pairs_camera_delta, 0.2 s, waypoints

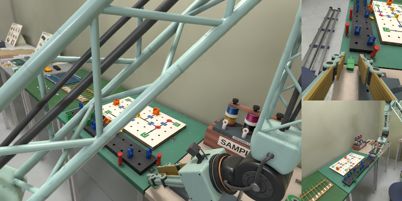R 27 248 624, -59 31 75, 70 -27 66, 38. Base. Camera 530, 7 -90 -43

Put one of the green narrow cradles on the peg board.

position x=-2 y=+16 z=+8 rotation rx=-0.2 ry=+0.3 rz=+0.0 | base forward=+0 left=+0 turn_left=+0.0
